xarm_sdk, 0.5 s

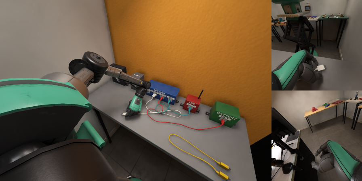R 611 -402 240, 77 -13 -63, -28 -95 -15, 10, tips 15 29 124, 15 65 125, 7 44 74, -10 40 66, -21 39 60. L 330 397 24, -35 40 -85, 76 65 0, 16, tips 15 -25 124, 16 -68 126, 6 -43 74, -10 -40 66, -21 -39 60. Base. Head 43 38. Camera 85 60 552, 55 54 -64, 69 -73 -3
right.set_servo_cartesian([610.6, -401.7, 239.9, -166.9, -49.9, -26.8])
right.set_gripper_position(87)
right.move_thumb(15.4, 29.3, 124.0)
right.move_index(15.5, 64.5, 125.4)
right.move_middle(6.7, 43.7, 74.0)
right.move_ring(-9.8, 40.3, 65.9)
right.move_little(-21.5, 39.0, 59.6)
left.set_servo_cartesian([329.7, 397.1, 23.7, -179.7, -32.0, 130.1])
left.set_gripper_position(141)
left.move_thumb(15.1, -25.0, 124.2)
left.move_index(15.6, -68.2, 125.7)
left.move_middle(5.6, -43.5, 74.3)
left.move_ring(-9.7, -40.5, 65.6)
left.move_little(-21.1, -39.4, 59.5)
base.move(0.0, 0.0, 0.0)
head.move(43.3, 37.6)

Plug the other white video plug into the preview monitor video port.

right.set_servo_cartesian([610.8, -401.8, 239.6, -166.9, -49.9, -26.8])
right.set_gripper_position(91)
right.move_thumb(15.5, 29.4, 124.1)
right.move_index(15.3, 63.9, 125.4)
right.move_middle(6.6, 43.9, 73.6)
right.move_ring(-9.9, 40.4, 65.7)
right.move_little(-21.4, 39.1, 59.5)
left.set_servo_cartesian([329.0, 398.3, 12.0, -179.7, -32.0, 130.0])
left.set_gripper_position(127)
left.move_thumb(14.9, -27.1, 124.2)
left.move_index(15.5, -65.9, 125.7)
left.move_middle(6.6, -43.5, 74.3)
left.move_ring(-9.7, -40.5, 66.6)
left.move_little(-21.0, -39.4, 60.1)
base.move(0.1, 0.0, 0.0)
